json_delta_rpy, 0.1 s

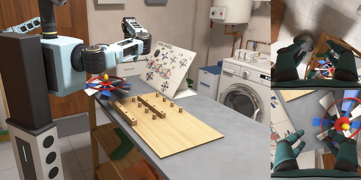R 547 -81 196, 0 2 -100, -69 73 2, 60, tips 19 -38 131, 19 38 131, -19 38 131, -19 -39 131. L 346 395 217, 0 0 -100, 99 -15 0, 52, tips 19 34 131, 19 -34 131, -19 -34 131, -19 34 131. Base. Camera -609 -862 553, 78 50 -37, 54 -84 0

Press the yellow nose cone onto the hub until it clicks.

{"done": true}
